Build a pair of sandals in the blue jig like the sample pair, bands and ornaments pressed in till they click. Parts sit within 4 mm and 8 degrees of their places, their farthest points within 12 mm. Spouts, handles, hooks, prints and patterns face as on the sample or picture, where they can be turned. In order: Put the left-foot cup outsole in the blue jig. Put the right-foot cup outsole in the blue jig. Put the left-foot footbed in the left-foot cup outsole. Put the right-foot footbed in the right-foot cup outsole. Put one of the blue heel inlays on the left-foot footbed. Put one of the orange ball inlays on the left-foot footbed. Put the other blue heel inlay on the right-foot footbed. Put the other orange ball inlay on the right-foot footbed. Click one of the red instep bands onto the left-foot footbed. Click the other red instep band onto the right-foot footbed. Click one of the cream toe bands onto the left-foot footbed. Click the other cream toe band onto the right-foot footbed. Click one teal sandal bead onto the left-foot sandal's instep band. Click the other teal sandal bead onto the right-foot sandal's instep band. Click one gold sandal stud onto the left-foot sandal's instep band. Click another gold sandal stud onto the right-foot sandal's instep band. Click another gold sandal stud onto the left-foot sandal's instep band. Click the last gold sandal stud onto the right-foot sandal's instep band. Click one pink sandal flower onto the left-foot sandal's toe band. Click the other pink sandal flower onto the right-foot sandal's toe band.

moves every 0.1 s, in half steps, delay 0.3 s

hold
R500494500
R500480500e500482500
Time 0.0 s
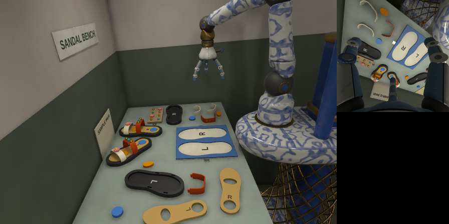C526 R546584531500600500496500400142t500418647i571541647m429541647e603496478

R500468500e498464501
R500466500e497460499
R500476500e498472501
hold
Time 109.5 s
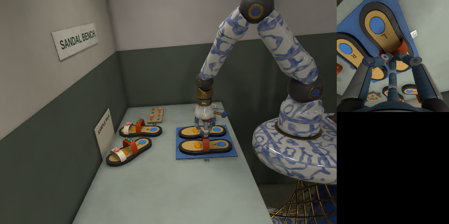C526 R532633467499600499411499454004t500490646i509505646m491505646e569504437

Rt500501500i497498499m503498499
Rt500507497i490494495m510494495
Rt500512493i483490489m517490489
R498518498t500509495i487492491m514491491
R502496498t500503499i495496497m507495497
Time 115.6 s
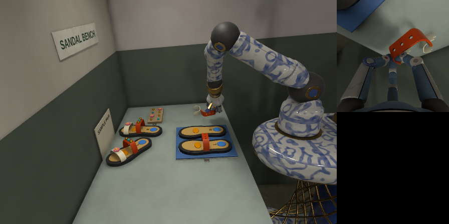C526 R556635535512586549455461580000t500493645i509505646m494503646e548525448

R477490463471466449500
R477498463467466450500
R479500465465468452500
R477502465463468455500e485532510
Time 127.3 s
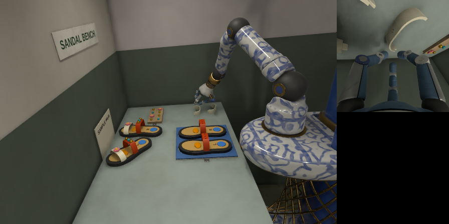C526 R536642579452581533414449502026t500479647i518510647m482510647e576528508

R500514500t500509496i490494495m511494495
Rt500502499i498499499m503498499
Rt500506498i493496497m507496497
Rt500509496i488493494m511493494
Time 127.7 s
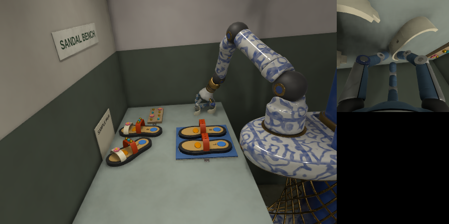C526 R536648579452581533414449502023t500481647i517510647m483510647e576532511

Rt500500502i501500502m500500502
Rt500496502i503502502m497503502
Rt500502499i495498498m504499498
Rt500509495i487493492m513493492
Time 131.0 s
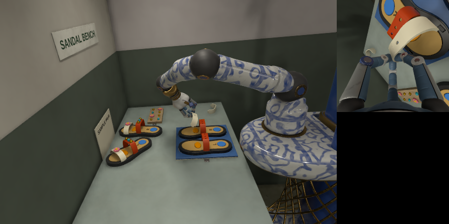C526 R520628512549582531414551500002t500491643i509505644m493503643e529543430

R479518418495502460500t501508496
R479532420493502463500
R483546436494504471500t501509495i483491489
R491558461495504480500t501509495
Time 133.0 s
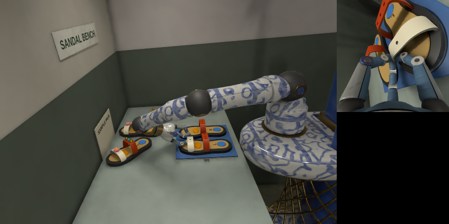C526 R513644480585548523450587500002t500491644i509505644m493504643e523577430

Rt500499500i501501500m499501500
Rt500499500i501501500m499501500
hold
hold
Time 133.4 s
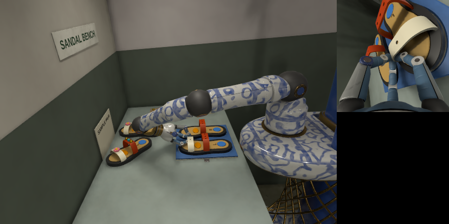C526 R513644480585548523450587500004t500489644i510505645m492504644e523577430

R494498501
R480496501t500500499
R470494502498500500500i500501499
R468494502
R476492501t500499500m498501500
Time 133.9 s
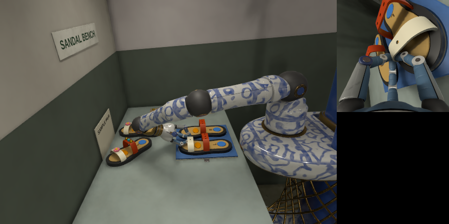C526 R513644480585548523450587500006t500488644i511505644m491504644e523577430

R488492500t500497502i502501502m496502502
R498482498497500505500t500499503i501501503m499500503
R505464495492498513500
R511456490487496524500t500502501i498499501m502499501
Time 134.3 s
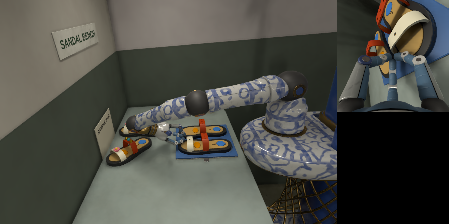C526 R506643480584549523450587500007t500488643i511506644m491505644e522580437

R513466488484494530500t500500501i499499499m501500499
R514480486482492533500t500506497i492495495m509495495e521408449
R514488486482490533500t500502500i498499500m501500500e526414456
R514490486483490535500t500505498i495497498m505497498e530416466
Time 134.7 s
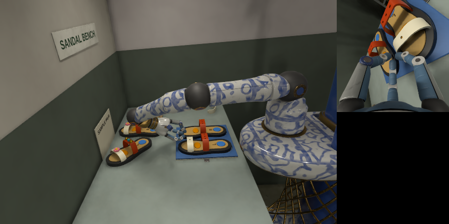C526 R507638479581555521445583496010t500487646i512507647m490506647e523568431

R514492488483490535500t500511494i487493492m513492491
R514494488485490534500t500499501i501501501m498501501
R514496488485490534500t500500501i500500501m501500500
R514496488487490534500
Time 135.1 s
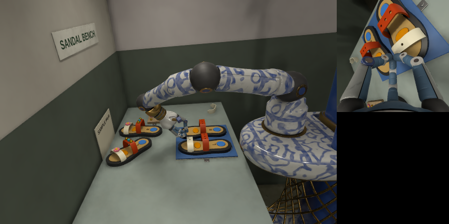C526 R509635476561578516425563480002t500491646i508505645m493504645e528549421

R514498488487490534500t500499500i501501501m498501501
R514498488487490534500t500498500i501501501
R514500488488488534500e543434518
R514504488489488536500e542440527
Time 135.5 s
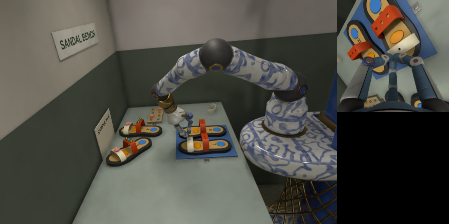C526 R512634473537592510413538468001t500491646i508504645m493504645e537532419

R514508488488490534500
R511514492491492525500
R506520497
R502526498
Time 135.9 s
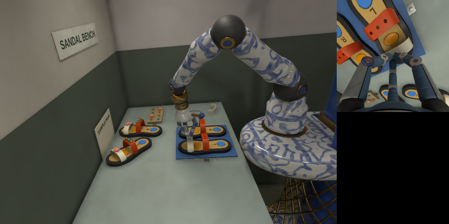C526 R514635471515599504410515459004t500489646i509505646m492505646e546517424

R500530498t500500501
R500534500t500500501i499500500m501500500
Rt500505498i492495496m508495496
Rt500511494i484490490m516490490
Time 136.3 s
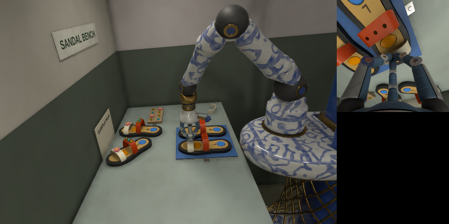C526 R515638469499600499411499454004t500489646i509505646m492505646e549513430

Rt500517490i476485483m522486483
Rt500517490i476485482m522487482
R500518502t500513493i480487487m518490487
R500498500t500510495i485491490m514491490
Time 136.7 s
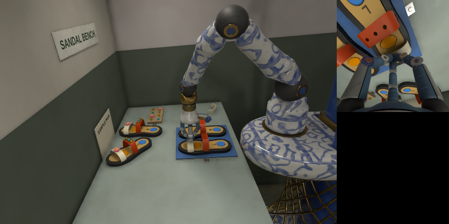C526 R515638469500600499411499454000t500492644i508506644m495503644e548513430

R500480516500504502500t500508496i487492492m512493492
R504464546505510503500t500500499i497498497m503499497
R508466574507516505500t500490502i508505502m491506502e507490519
R507482592509520507500t500487503i512507503m488508503e492500531
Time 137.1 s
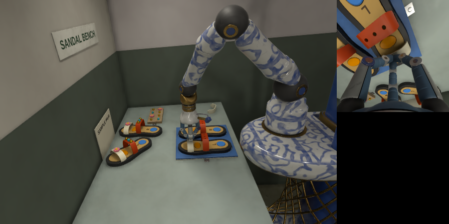C526 R515638469500600499411500454000t500493643i506503644m495503643e549513430

R506496602509522509500m489507503e486508542
R508500606509524509500e482510549
R508502606510524511500e485512553
R508502606512522511500t500499500
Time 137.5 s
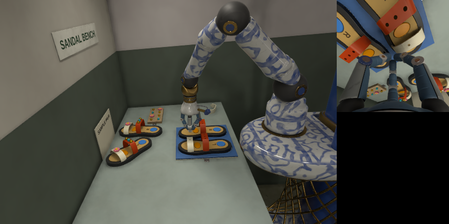C526 R516632480497600502407498462006t500487644i509505644m491505644e550511434

R508504604510522511500
R508504604510524511500
R508502604510524513500
R508502604508522513500e494520559
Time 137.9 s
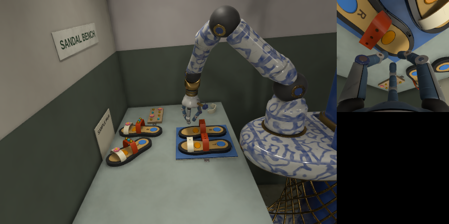C526 R518633506490599511402492480025t500479647i518510647m482511647e546514446

R508502604508522513500e494524559
R508504604508522513500e499526563
R508504604508522515500e503526564
R508502604508522515500
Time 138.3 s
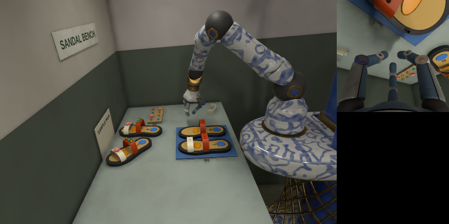C526 R519633529484597519401484497026t500479647i518510647m482511647e545518460

R506502604508522515500
R506504604506522515500
R506506604506520517500
R506508602506520517500e513544563
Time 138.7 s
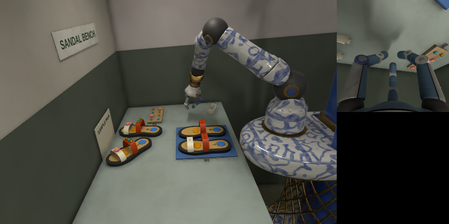C526 R521634552479594527404475512026t500479647i518510647m482511647e545524473

R506514586506518515500e509546553
R503526566504514512500
R501524540503508508500
R500512516
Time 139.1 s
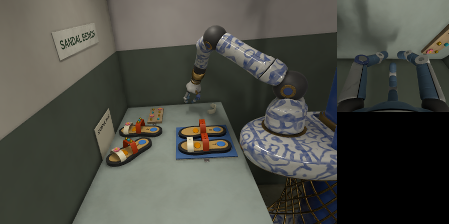C526 R522635573474591533410465524026t500479647i518510647m482511647e547533487

hold
hold
R498500500
hold
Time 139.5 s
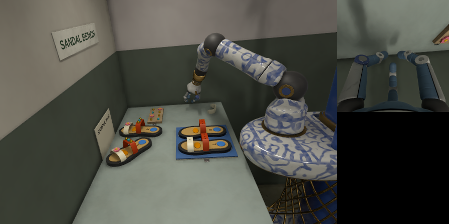C526 R523639585470588537415458532026t500479647i518510647m482511647e549539494

hold
B496500500
B485502500
B471504500
B457505500
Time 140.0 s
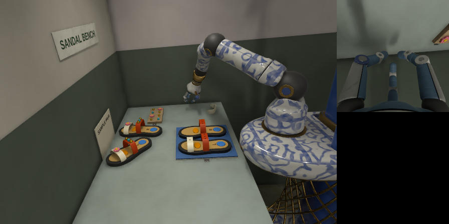C526 R522639585470588538415458531026t500479647i518510647m482511647e549539494

B448506500
B443506500
B444506500
B450506500
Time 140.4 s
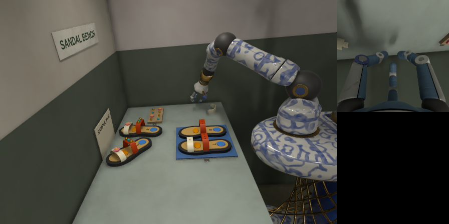C526 R536639583470588538415458531026t500479647i518510647m482511647e560539493

B460505500
B474503500
B489501500
hold
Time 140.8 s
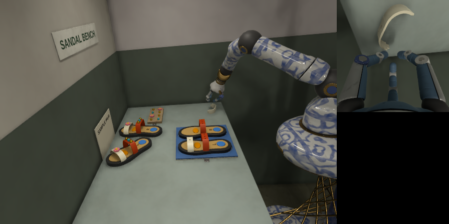C526 R560639580470588538415458531026t500479647i518510647m482511647e583539489

hold
hold
hold
hold
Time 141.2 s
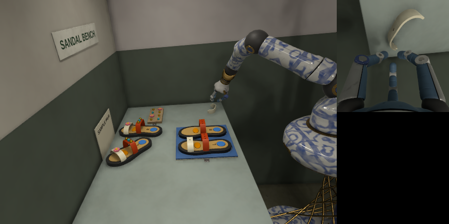C526 R564640579470588538415458531026t500479647i518510647m482511647e590539488

hold
R498508502
R496520503502500502500
R496538503
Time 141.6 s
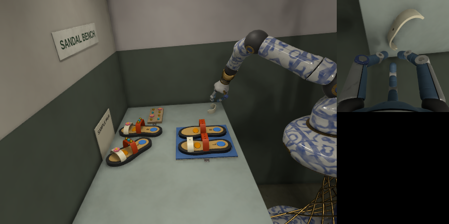C526 R564639579470588538415458531026t500479647i518510647m482511647e590539488

R500550502t500503500i498499500m502498500
R500540500t500502499i497498499m503498499
R500520500t500507497i490494496m510494496
R500504498t500501499i498499499m502499499
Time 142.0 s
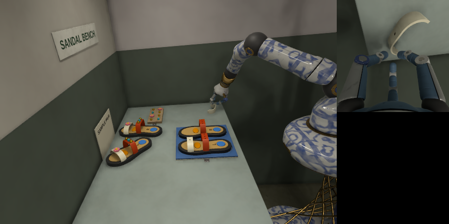C526 R563645579470587538415457531026t500479647i518510647m482511647e590542490

Rt500506498i493496497m507496497
R500500500t500498502i503502502m497502502
Rt500500501i499499500m501500500
Rt500504498i493496497m507496497
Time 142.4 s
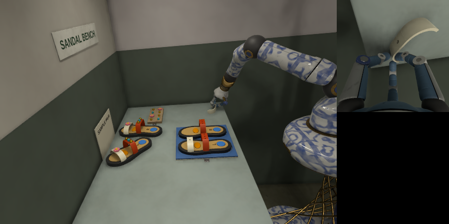C526 R563649579470587539415457531013t500484645i512507644m488507644e590545492

Rt500512494i484491491m515491491
Rt500499501i504502502m496502502
Rt500497502i501501501m499502502
Rt500503498i493497496m507498497
Rt500512494i484491490m516491490
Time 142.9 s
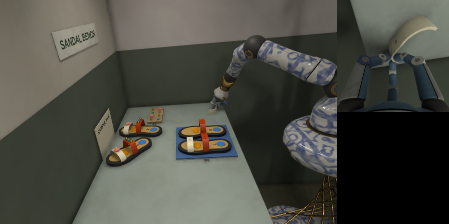C526 R563650579470587539415457531005t500488644i509504644m491504643e590545492

Rt500513494i484491490m516491490
Rt500510495m514493491
hold
hold
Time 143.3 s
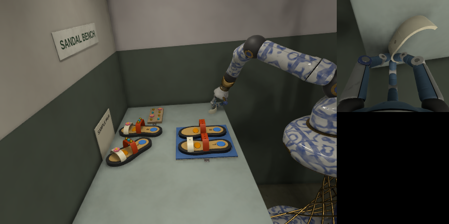C526 R563650579470587539415457531006t500487644i509505644m492505644e590545492

R500494500i485492490m514495492
R499486496500500498500
R498468474501498492500
R499456450500498482500i484492490
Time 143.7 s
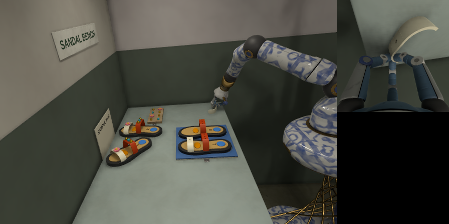C526 R563650579470587539415457531003t500489644i508504644m493503643e590545492

R497460422498496472500e447470408
R497468402499496464500
R495474394499496460500m514496492
R496478394497496460500
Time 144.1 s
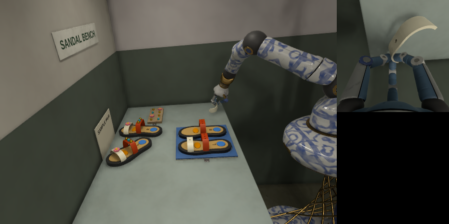C526 R563644574475589538412462530003t500489644i508504644m493503643e587540485

R495482394497494460500e451524378
R497482393496494458500e459534378
R497482391496496458500e468538385
R497482393495496460500e479536394
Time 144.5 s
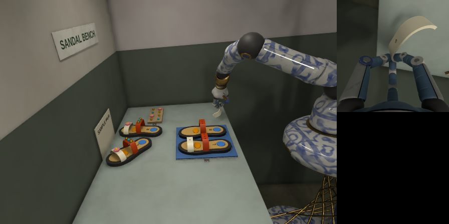C526 R563638552498593536404488526003t500489644i508504644m493503643e575537461

R495482394493496461500
R497484391492496459500m514496492
R497484391492496459500
R497486391492496459500e502532429
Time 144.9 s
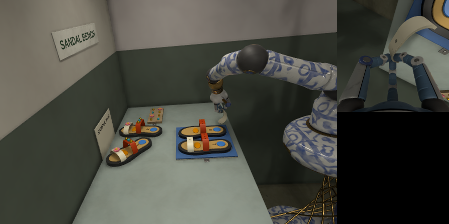C526 R564634526526590534404520521003t500489644i508504644m493503643e569543436

R497486393490496459500m514497492e503534437
R497486393490498459500e507528447
R497486391489498461500i484491489e508524455
R497486393489498461500t500508496e508526458
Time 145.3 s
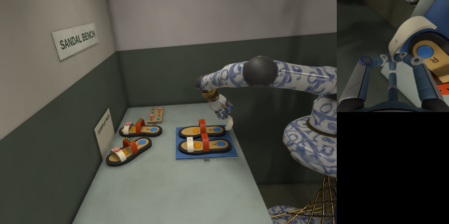C526 R564631503550580531414548516003t500490644i508504644m493503643e569549419

R499486393488500459500e506528467
R499486391486500459500e506528471
R499488391487500461500e505528475
R500494395487500461500e503534479
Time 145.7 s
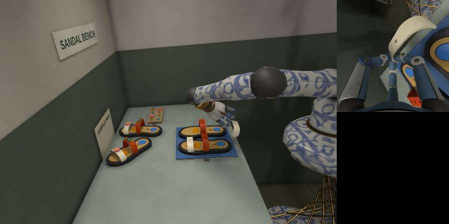C526 R565627480570565528430571510003t500489644i508504644m493504643e571555407

R500508413489502467500
R499520436491502475500i483492489
R501516464494502487500m515497492
hold
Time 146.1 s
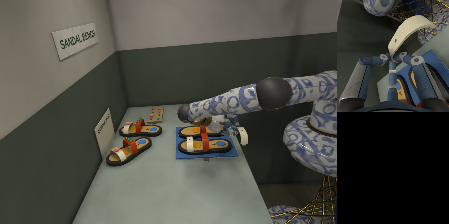C526 R565624457586546524452588503003t500489644i509504644m493504643e572561401

Ri483491489m515498492
hold
hold
B504496500
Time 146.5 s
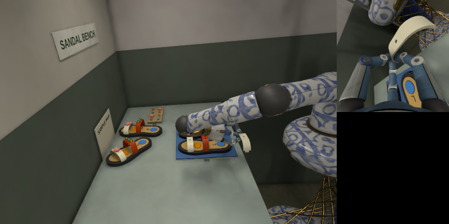C526 R565627451589539522460592500003t500490644i508505644m493504644e572565400

R500500500 B510489500
B516481500
B522474500
Rt501508496i483491488 B528467500
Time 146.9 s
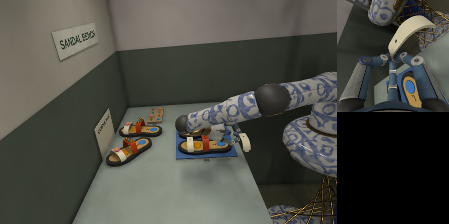C526 R565626451589539522460592500003t500490644i508505644m493504644e571565401

Rt501508496 B533461500
Rt501508496 B537457500
Rt501508496 B539455501
Rt501508496i482491488 B540453501
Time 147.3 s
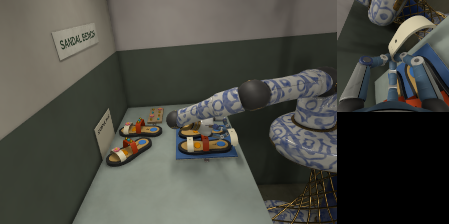C526 R556627462589539522460592500003t500490644i508505644m493504644e563565412

Rt501508496 B541452500
B540454500
Rt501507496 B538456500
Rt501507496 B535460501
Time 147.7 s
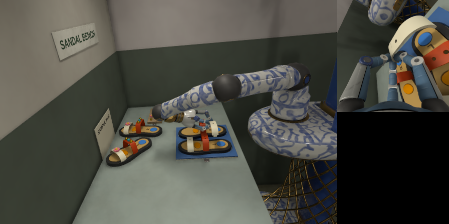C526 R538627485589539522460592500003t500490644i508505644m493504644e547565432

Rt501507496 B531465500
Rt501507496 B525470500
Rt501507496i482490487m515498492 B519477500
Rt501507496 B513485500
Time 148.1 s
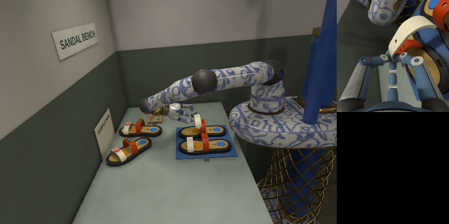C526 R522627504589539522460592500003t500490644i508505644m493504644e531565452

Rt501507496 B507493500
Rt501507496
Rt501507496
Rt501507496
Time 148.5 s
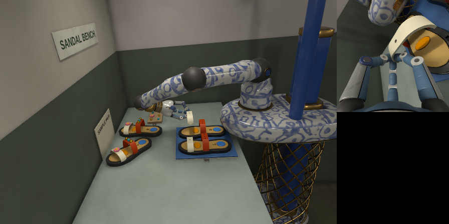C526 R515627513589539522460592500003t500490644i508505644m493504644e522565462

Rt501507496i481490487
Rt501507496
Rt501507496
Rt501507496
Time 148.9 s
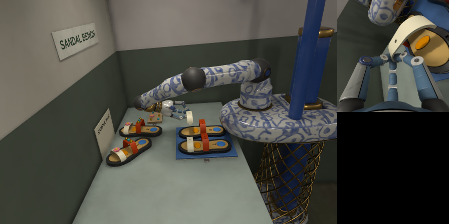C526 R515627513589539522460592500003t500490644i508505644m493504644e522565463

Rt501507496
Rt501507496
R500500500t501507496
R499518496t501507496
R499546492t501507497
R499560490t501507497
R499560490t501507496m515499492
R499542494t501507496
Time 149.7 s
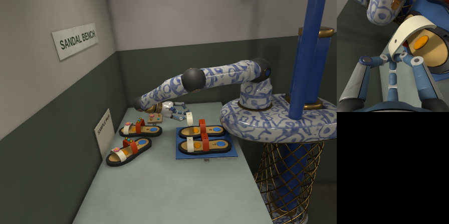C526 R515628512589539522460592500003t500490644i508505644m493504644e522566463

Rt501507496
R500502500t501507496i481491487
Rt501507496
Rt501507496
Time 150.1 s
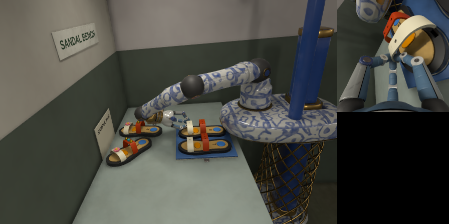C526 R515640511590539522460592500003t500490644i508505644m493504644e520574465

Rt501506496e495492509
Rt501506497e491472525
R500500500t501506497e485454540
Rt501506497e486456544
R500500500t501507497e488464544
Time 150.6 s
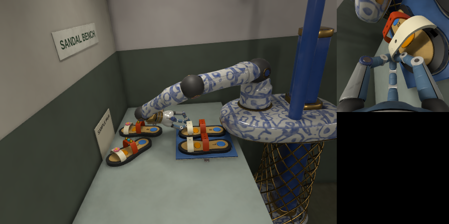C526 R515640511589539522460592500003t500490644i508505644m493504644e520573465

R502500500t501507497e489464550
R501484496500500502500t501507497e496452543
R504456485499500508500t501506496e510430513
R509444458501500524500t501506496e533398475
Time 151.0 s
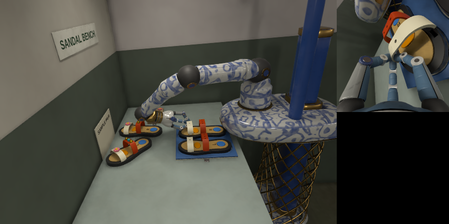C526 R515640510589539522460592500003t500490644i508505644m493504644e517564474

R514450425504500544500t501506496e561372445
R519464403504500556500t501506497m514499493e586366432
R522480394504500562500t501506497i481490486
R524490392503500564500t501506497
